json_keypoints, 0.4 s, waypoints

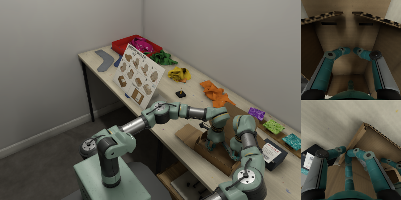R 620 -158 79, 16 -8 -98, -13 99 -11, 8, tips 0 -22 146, 2 -4 140, -8 -4 141. L 610 -27 22, 6 -6 -100, 79 62 1, 77, tips 0 16 147, 11 -4 147, -97 -57 127. Base. Camera -149 -433 984, 48 61 -63, 80 -60 3
{"right": {"points": [601.0, -148.1, 197.4, 621.7, -171.9, 80.8, 618.1, -144.7, 77.9], "thumb": [0.0, -22.2, 146.4], "index": [2.5, -3.8, 140.2], "middle": [-7.7, -3.7, 140.7]}, "left": {"points": [603.3, -19.2, 141.9, 648.4, 3.5, 22.8, 572.2, -56.7, 22.0], "thumb": [0.0, 15.8, 146.7], "index": [10.8, -3.6, 146.6], "middle": [-97.3, -56.5, 126.8]}, "base": [0.0, 0.0, 0.000]}

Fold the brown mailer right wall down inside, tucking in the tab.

{"right": {"points": [607.1, -156.3, 165.1, 622.8, -179.5, 47.8, 619.7, -154.8, 45.2], "thumb": [0.0, -22.4, 146.4], "index": [2.3, 4.2, 143.5], "middle": [0.5, 4.2, 143.0]}, "left": {"points": [601.9, 28.4, 201.4, 649.0, 47.8, 81.9, 571.3, -14.6, 82.7], "thumb": [0.0, 16.3, 146.2], "index": [13.5, -7.3, 145.9], "middle": [-97.2, -56.6, 126.9]}, "base": [0.1, -0.3, -0.001]}
